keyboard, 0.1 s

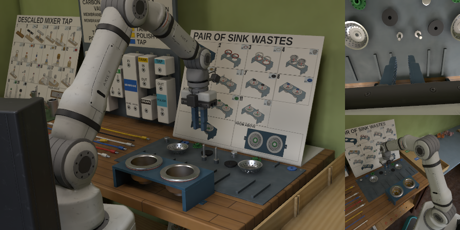R 65 488 1458, 0 100 0, 77 0 -63, 20. Camera 618, -1 29 96, 100 5 0

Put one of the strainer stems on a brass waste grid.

> d3 f2 w3
